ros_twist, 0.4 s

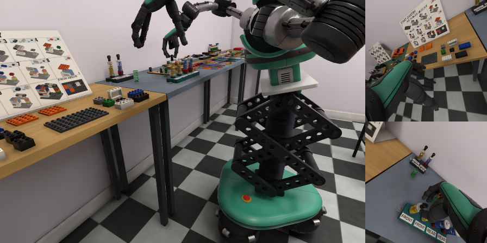R 518 -46 936, 0 0 -100, 98 -20 0, 26, tips 14 26 125, 24 67 125, 6 68 125, -10 40 61, -21 40 55. L 361 432 1021, -1 -1 -100, -98 -19 1, 96, tips 15 12 123, 21 -106 124, 4 -106 125, -13 -107 122, -28 -104 102. Base. Camera 139 951 1042, 29 -87 -41, -95 -30 -3

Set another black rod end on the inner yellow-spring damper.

right_twist: {linear: {x: 0.001, y: 0.001, z: 0.063}, angular: {x: 0.00, y: 0.00, z: 0.15}}
right_gripper: {position: 0.021}
right_thumb: {thumb_x: 0.000, thumb_y: 0.016, thumb_z: 0.000}
right_index: {index_x: -0.001, index_y: -0.013, index_z: 0.000}
right_middle: {middle_x: 0.002, middle_y: -0.012, middle_z: 0.000}
right_ring: {ring_x: 0.000, ring_y: 0.000, ring_z: 0.014}
right_little: {little_x: -0.001, little_y: -0.002, little_z: 0.007}
left_twist: {linear: {x: 0.000, y: 0.000, z: 0.000}, angular: {x: 0.00, y: 0.00, z: 0.00}}
left_gripper: {position: 0.096}
left_thumb: {thumb_x: 0.000, thumb_y: 0.000, thumb_z: 0.000}
left_index: {index_x: 0.000, index_y: 0.000, index_z: 0.000}
left_middle: {middle_x: 0.000, middle_y: 0.000, middle_z: 0.000}
left_ring: {ring_x: 0.000, ring_y: 0.000, ring_z: 0.000}
left_little: {little_x: 0.000, little_y: 0.000, little_z: 0.000}
cmd_vel: {linear: {x: 0.000, y: 0.000}, angular: {z: 0.000}}
